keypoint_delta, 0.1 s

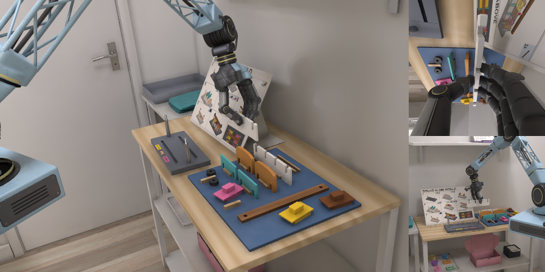R 73 469 1132, 18 96 -22, 91 -8 40, 2, tips 0 -15 175, 30 11 178, 0 10 178, -30 10 178. Camera 633, -4 42 91, 99 11 0

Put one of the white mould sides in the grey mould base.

R452514529502500502494501498t500524488i500486494m500487494r500487494
